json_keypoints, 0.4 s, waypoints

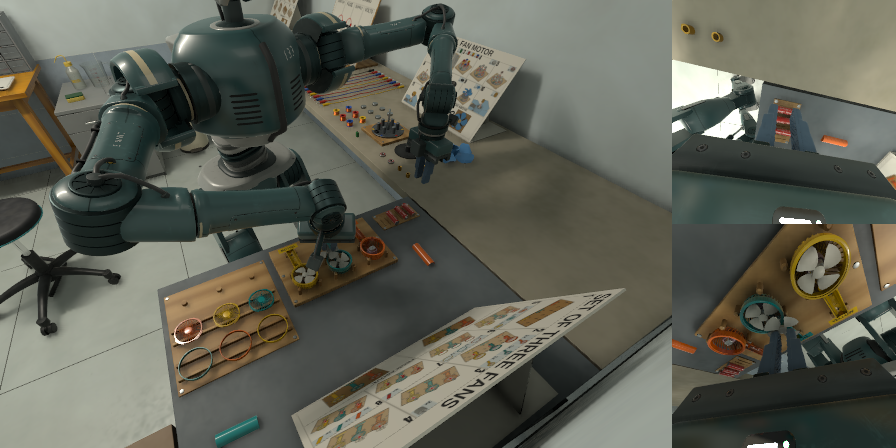R 354 -47 60, -28 25 -93, -68 -73 1, 10. L 361 284 91, 0 -1 -100, 97 -25 0, 19. Base. Camera 730 -356 592, -54 48 -69, 67 74 -2
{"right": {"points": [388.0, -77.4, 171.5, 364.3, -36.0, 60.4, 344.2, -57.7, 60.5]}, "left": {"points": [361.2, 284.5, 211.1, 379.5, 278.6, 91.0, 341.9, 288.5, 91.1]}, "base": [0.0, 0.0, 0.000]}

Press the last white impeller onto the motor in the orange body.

{"right": {"points": [428.0, -0.9, 169.9, 402.0, 37.5, 58.8, 388.3, 22.9, 58.7]}, "left": {"points": [361.1, 284.7, 211.1, 379.4, 278.7, 91.0, 341.8, 288.5, 91.1]}}
